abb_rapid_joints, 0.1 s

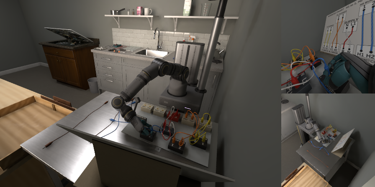R joints 17 61 -6 60 69 85 -55, 566 18 142, -41 72 -55, 86 51 2, 2, tips 17 29 90, 16 48 92, 6 38 52. Torso joints 549. Base. Camera 1025 187 621, -78 -40 -49, -47 88 1
MoveAbsJ [16.6,61.4,-5.8,60.2,69.1,85.3,-55.2], vmax, fine, tool0;
g_MoveTo 1.5;
Set_thumb [16.7,28.9,90.3];
Set_index [15.7,47.8,91.6];
Set_middle [5.5,38.2,52.2];
Set_torso [548.8];
Set_base [0.0,0.0,0.0];

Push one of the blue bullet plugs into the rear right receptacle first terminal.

MoveAbsJ [17.4,61.7,-5.1,61.1,70.0,84.8,-58.4], vmax, fine, tool0;
g_MoveTo 0.0;
Set_thumb [17.7,46.8,79.5];
Set_index [19.5,30.2,79.0];
Set_middle [5.6,37.4,52.7];
Set_base [0.0,0.1,0.0];
